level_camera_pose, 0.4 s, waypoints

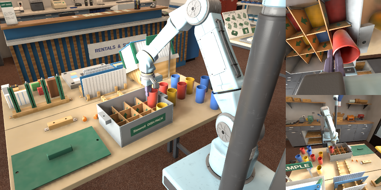R 12 518 920, 1 100 0, 81 -1 59, 4. Base. Camera 661, -1 50 87, 100 3 0
R503630480501600500581499559004 B500500500

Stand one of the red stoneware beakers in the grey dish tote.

R503641480501600500581499558000
